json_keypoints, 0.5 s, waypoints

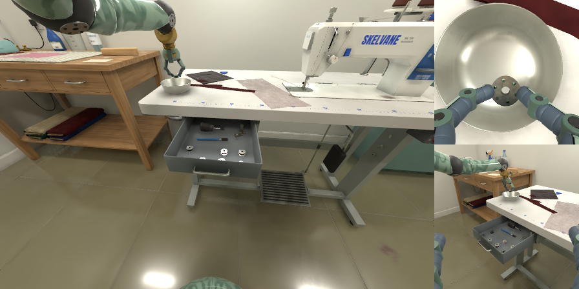R 367 -94 356, -7 99 -7, 100 8 4, 83, tips 0 -50 96, 0 49 97. L 332 625 175, 22 35 -91, 85 -53 0, 15, tips 0 12 96, 0 -13 96. Camera 89 69 308, 48 61 -62, 78 -62 0
{"right": {"points": [375.7, -213.5, 364.8, 315.4, -98.1, 354.4, 418.2, -90.2, 358.1], "thumb": [0.0, -49.5, 96.4], "index": [0.0, 49.0, 96.9]}, "left": {"points": [305.7, 583.1, 284.8, 346.4, 615.7, 175.4, 317.0, 634.2, 175.4], "thumb": [0.0, 12.4, 95.8], "index": [0.0, -13.3, 96.3]}}

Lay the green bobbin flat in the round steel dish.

{"right": {"points": [375.5, -213.8, 364.7, 315.2, -98.4, 354.4, 418.0, -90.4, 358.2]}, "left": {"points": [309.1, 597.2, 284.0, 343.2, 634.7, 174.7, 325.7, 645.1, 174.7], "thumb": [0.0, 3.1, 91.8], "index": [0.0, 2.2, 89.3]}}
